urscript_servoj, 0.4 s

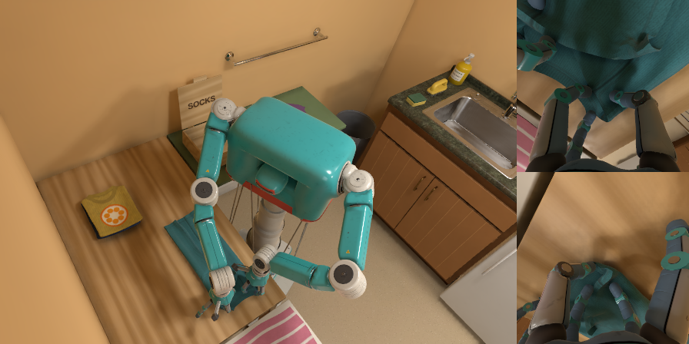R joints 76 -6 -82 34 -96 73 -12, 477 57 16, -6 2 -100, -40 -92 0, 33, tips 0 -23 123, 95 0 109, 0 23 123, -30 0 123. L joints 75 37 -101 111 -118 61 -15, 360 119 14, 9 -4 -99, -37 -93 0, 32, tips 0 22 123, 30 0 123, 0 -24 123, -97 0 107. Torso joints 477. Base. Camera 956 286 1374, -61 -25 -76, -52 84 14
servoj([1.3275, -0.0985, -1.4247, 0.6000, -1.6689, 1.2789, -0.2168]) # right
rq_move(189) # right
set_thumb([0.000, -0.023, 0.123]) # right
set_index([0.095, 0.000, 0.109]) # right
set_middle([0.000, 0.023, 0.123]) # right
set_ring([-0.030, 0.000, 0.123]) # right
servoj([1.3038, 0.6536, -1.7641, 1.9325, -2.0579, 1.0703, -0.2548]) # left
rq_move(190) # left
set_thumb([0.000, 0.022, 0.123]) # left
set_index([0.030, 0.000, 0.123]) # left
set_middle([0.000, -0.024, 0.123]) # left
set_ring([-0.097, 0.000, 0.107]) # left
set_torso([0.477])
set_base([0.000, 0.000, 0.0000])

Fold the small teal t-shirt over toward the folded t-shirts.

servoj([1.3252, -0.1035, -1.4243, 0.5894, -1.6676, 1.2762, -0.2249]) # right
rq_move(226) # right
set_thumb([0.000, -0.010, 0.122]) # right
set_index([0.097, 0.000, 0.107]) # right
set_middle([0.000, 0.015, 0.123]) # right
set_ring([-0.030, 0.000, 0.124]) # right
servoj([1.3046, 0.6508, -1.7666, 1.9268, -2.0554, 1.0742, -0.2582]) # left
rq_move(188) # left
set_thumb([0.000, 0.023, 0.123]) # left
set_index([0.029, 0.000, 0.123]) # left
set_base([0.000, 0.000, 0.0003])
